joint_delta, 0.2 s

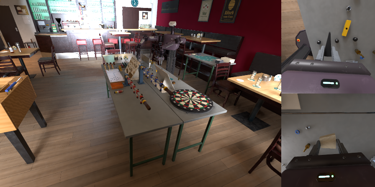R joints 93 55 -119 68 -66 11 -40, 529 -453 122, 0 0 -100, -57 -82 0, 53. L joints 98 0 -120 94 -59 6 44, 399 -46 122, 0 0 -100, 64 -77 0, 23. Torso joints 783. Base. Camera 2685 840 852, -76 -43 -50, -50 86 2

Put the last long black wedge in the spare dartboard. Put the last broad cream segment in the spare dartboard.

R495468525556488469571490 L538499433430557576213478 T499 B500500500
